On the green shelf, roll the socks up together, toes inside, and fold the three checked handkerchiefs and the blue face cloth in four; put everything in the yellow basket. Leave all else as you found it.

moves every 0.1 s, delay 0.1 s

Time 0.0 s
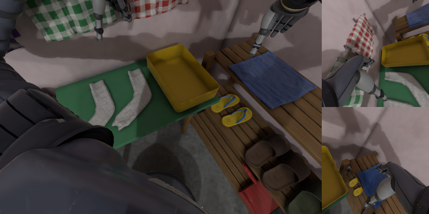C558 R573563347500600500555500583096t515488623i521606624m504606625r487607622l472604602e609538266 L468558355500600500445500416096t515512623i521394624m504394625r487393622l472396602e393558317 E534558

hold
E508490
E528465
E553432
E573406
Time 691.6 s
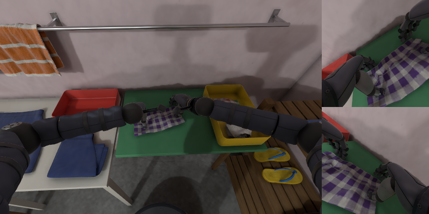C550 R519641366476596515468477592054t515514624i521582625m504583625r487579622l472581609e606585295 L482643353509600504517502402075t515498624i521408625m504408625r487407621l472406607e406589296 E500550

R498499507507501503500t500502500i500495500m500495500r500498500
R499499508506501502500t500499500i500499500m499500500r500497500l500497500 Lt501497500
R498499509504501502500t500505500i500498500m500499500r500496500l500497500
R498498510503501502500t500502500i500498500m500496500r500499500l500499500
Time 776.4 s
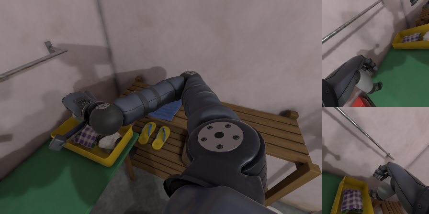C542 R431585336456582537438443553040t515519624i521574625m504574626r488574622l473576609e527570360 L384600260494597525549524416039t515480624i521426625m504426625r487425622l472424609e396558146 E442542

L500499501 B500500433
R501500500 L500499501 B500500428
B500500424
B500500422
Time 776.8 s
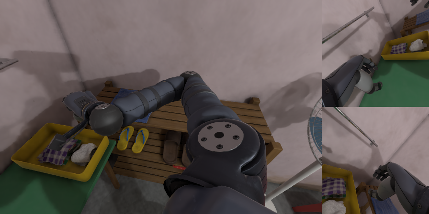C542 R432585337457582538438443553040t515519624i521574625m504574626r488574622l473576609e527570360 L384600260494597525549524416039t515480624i521426625m504426625r487425622l472424609e396558147 E442542

L501500500 B500500421
B500500421
B500500421
B500500423
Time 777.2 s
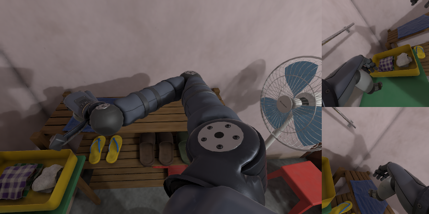C542 R432585337457582538438443554040t515519624i521574625m504574626r488574622l473576609e527570360 L384600260494597524549524416039t515480624i521426625m504426625r487425622l472424609e396558147 E442542

B500500426
B500500431
B500500436
B500500442
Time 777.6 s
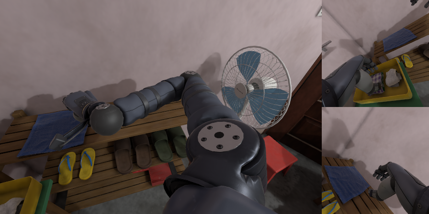C542 R432585337457582537438443554040t515519624i521574625m504574626r488574622l473576609e527570360 L384600260494597524549524416039t515480624i521426625m504426625r487425622l472424609e396558147 E442542

B500500448
L500500499 B500500456
R499500499 B500500465
B500500474
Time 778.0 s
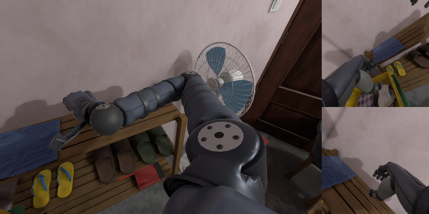C542 R432585337456582537438443554040t515519624i521574625m504574626r488574622l473576609e527570360 L384600260494597524549524416039t515480624i521426625m504426625r487425622l472424609e396558147 E442542

L499500498 B500500482
R499499499500499500500 B500500491
hold
hold
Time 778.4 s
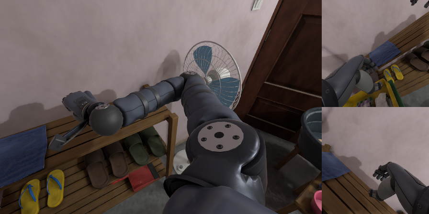C542 R431585336456582537438443553040t515519624i521574625m504574626r488574622l473576609e527570360 L384600260494597524549524416039t515480624i521426625m504426625r487425622l472424609e396558146 E442542

B500500500
E511501
E536502
E569504
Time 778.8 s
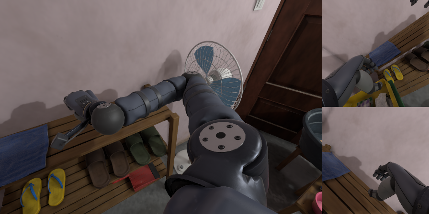C542 R434585338457582538439443555040t515519624i521574625m504574626r488574622l473576609e530570360 L384600263495597525547524415039t515480624i521426625m504426625r487425622l472424609e394558149 E443542

E601505
E625506
E636507
E634507
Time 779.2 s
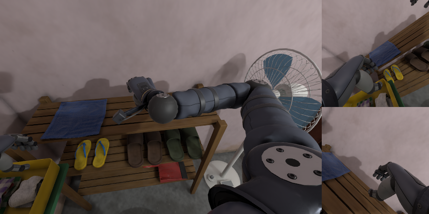C543 R487584358477582553468443575040t515519624i521574625m504574626r488574622l473576609e584570336 L410599310506597525506524403039t515480624i521426625m504426625r487425622l472424609e370557204 E469543

E618506
E590505
E554503
hold
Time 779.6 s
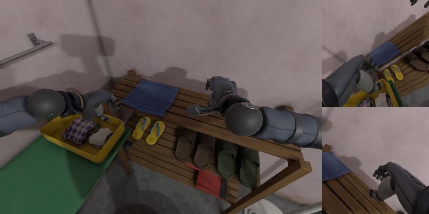C545 R550583350505582557508443581040t515519624i521574625m504574626r488574622l473576609e625569285 L460599345517597519460524412039t515480624i521426625m504426625r487425622l472424609e374557270 E497545

hold
hold
hold
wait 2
R495503503498501501500 L501502505
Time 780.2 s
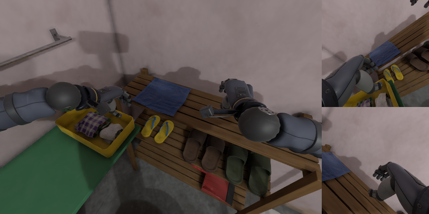C545 R556583347508582557512443581040t515519624i521574625m504574626r488574622l473576609e627569279 L466598347518597518455524414039t515480624i521426625m504426625r487425622l472424609e377557277 E500545

R488508507496501502500 L503504512499501501500
R482512512494502502500 L504506519497501502500
R478515515492503503500 L505508525497501502500
R475516516491503503500 L505509526497501501500
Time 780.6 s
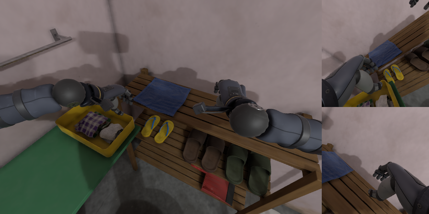C545 R552587350507585552515447584040t515519624i521574625m504574626r488574622l473576609e622572285 L467600352516597516454522414039t515480624i521426625m504426625r487425622l472424609e379557281 E500545

R475516515491503503500 L505508525497501501500
R475516514492503504500e473507522 L505507525498501502500
R475516515492503504500e472505521 L506508525498501502500
R476516516491503503500 L506508525498502502500
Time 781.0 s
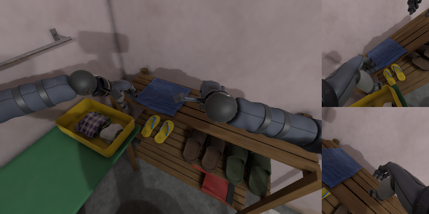C545 R540594356505592540521460589040t515519624i521574625m504574626r488574622l473576609e610576296 L469604364514598511451517414039t515480624i521426625m504426625r487425622l472424609e386558289 E500545

R476516515491503503500 L506508526497502502500
R475516515492503504500 L506508526497501502500e520499517
R475517515492503504500 L505508525498501502500e521499517
R476516515492503503500 L505508525498501502500e521500516
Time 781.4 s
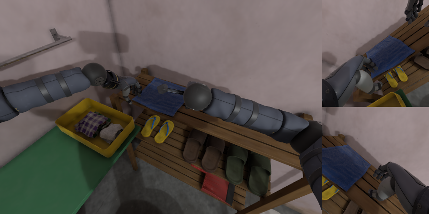C545 R529602363502596526527474593040t515519624i521574625m504574626r488574622l473576609e597579303 L472608375512599506449511415039t515480624i521426625m504426625r487425622l472424609e394559297 E500545

R476516515491503503500 L506508525498501501500
R476516516491503504500 L506508526498501501500
R476516515492503504500 L505508525498501502500
R481513511494502503500 L504506520498501502500
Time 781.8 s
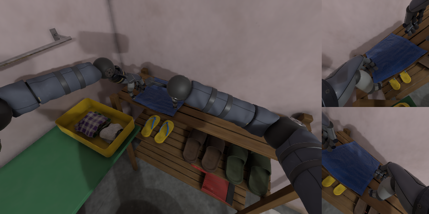C545 R518609369498599513533489594040t515519624i521574625m504574626r488574622l473576609e584581308 L474611386510600502447506415039t515480624i521426625m504426625r487425622l472424609e404559304 E500545

R487508508496502502500 L503504513
R493504503 L502502506
L501500502500500500500
hold
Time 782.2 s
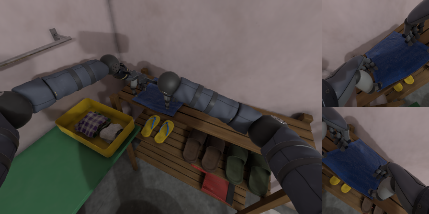C545 R511614372495600505536497593040t515519624i521574625m504574626r488574622l473576609e576582310 L475614392508600499446504416039t515480624i521426625m504426625r487425622l472424609e412561308 E500545

R501500500
hold
hold
R500501500 L500502499
